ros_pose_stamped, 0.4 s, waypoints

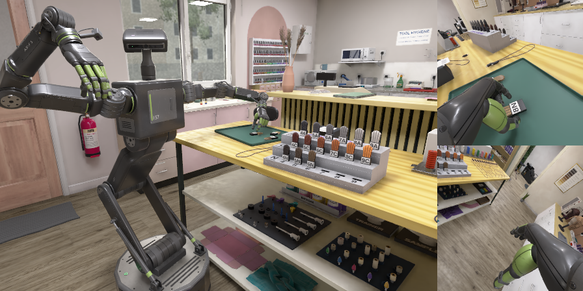R 288 -422 352, 0 0 -100, 100 0 0, 96, tips 15 -12 123, 21 106 124, 4 106 125, -13 107 122, -28 104 102. L 232 622 43, -24 -35 -90, -81 58 -1, 27, tips 15 -17 124, 15 -76 125, 6 -44 74, -10 -40 66, -21 -39 60. Base. Camera 1020 -844 421, -57 77 -28, 81 59 -2
right_pose: {position: {x: 0.2876, y: -0.4219, z: 0.3520}, orientation: {x: -0.707, y: -0.707, z: 0.000, w: 0.000}}
right_gripper: {position: 0.0960}
right_thumb: {thumb_x: 0.0149, thumb_y: -0.0120, thumb_z: 0.1231}
right_index: {index_x: 0.0211, index_y: 0.1056, index_z: 0.1242}
right_middle: {middle_x: 0.0039, middle_y: 0.1063, middle_z: 0.1253}
right_ring: {ring_x: -0.0125, ring_y: 0.1067, ring_z: 0.1216}
right_little: {little_x: -0.0282, little_y: 0.1044, little_z: 0.1022}
left_pose: {position: {x: 0.2315, y: 0.6224, z: 0.0434}, orientation: {x: 0.446, y: -0.868, z: 0.104, w: 0.193}}
left_gripper: {position: 0.0275}
left_thumb: {thumb_x: 0.0147, thumb_y: -0.0175, thumb_z: 0.1241}
left_index: {index_x: 0.0152, index_y: -0.0763, index_z: 0.1255}
left_middle: {middle_x: 0.0062, middle_y: -0.0436, middle_z: 0.0741}
left_ring: {ring_x: -0.0101, ring_y: -0.0404, ring_z: 0.0658}
left_little: {little_x: -0.0213, little_y: -0.0391, little_z: 0.0596}
base: {forward: 0.0000, left: 0.0000, turn_left: 0.000}

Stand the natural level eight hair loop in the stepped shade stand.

right_pose: {position: {x: 0.2875, y: -0.4218, z: 0.3521}, orientation: {x: -0.707, y: -0.707, z: 0.000, w: 0.001}}
left_pose: {position: {x: 0.2335, y: 0.6205, z: 0.0399}, orientation: {x: 0.447, y: -0.867, z: 0.104, w: 0.194}}
left_gripper: {position: 0.0277}
left_thumb: {thumb_x: 0.0148, thumb_y: -0.0177, thumb_z: 0.1242}
left_middle: {middle_x: 0.0061, middle_y: -0.0438, middle_z: 0.0733}
left_ring: {ring_x: -0.0102, ring_y: -0.0410, ring_z: 0.0650}
left_little: {little_x: -0.0211, little_y: -0.0391, little_z: 0.0595}
base: {forward: 0.0001, left: 0.0001, turn_left: 0.000}
